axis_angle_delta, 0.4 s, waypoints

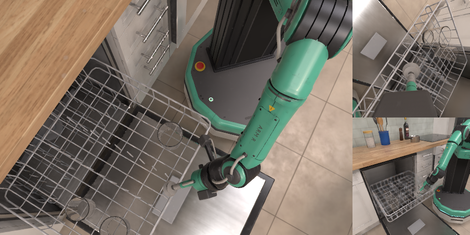R 426 -473 115, -4 -58 -81, 1 -81 58, 40. Camera 473 -468 984, -27 8 -96, 27 96 0

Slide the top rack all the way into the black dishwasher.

position: 2.0 4.5 -3.4; rotation: -1.00 0.02 0.01 7.7
